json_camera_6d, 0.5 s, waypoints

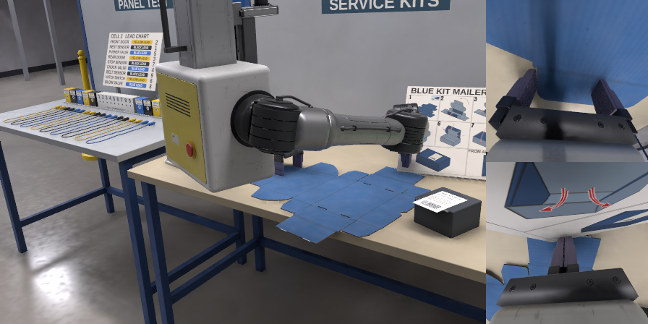R 542 -1 1604, 19 84 51, 86 11 -50, 0. L 161 20 1715, 4 95 31, -69 25 -68, 94. Base. Camera 1416, -7 -94 -33
{"right": {"position": [0.542, -0.001, 1.604], "rotation": [0.474, -0.536, 0.698, 0.860, 0.111, -0.499], "gripper": 0.000}, "left": {"position": [0.161, 0.020, 1.715], "rotation": [0.720, 0.187, -0.668, -0.693, 0.249, -0.677], "gripper": 0.094}, "base": [0.000, 0.000, 0.000]}

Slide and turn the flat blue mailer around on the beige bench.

{"right": {"position": [0.543, 0.002, 1.611], "rotation": [0.472, -0.542, 0.695, 0.861, 0.112, -0.497], "gripper": 0.005}, "left": {"position": [0.157, 0.025, 1.707], "rotation": [0.725, 0.187, -0.663, -0.689, 0.224, -0.689], "gripper": 0.094}, "base": [0.000, 0.000, 0.000]}
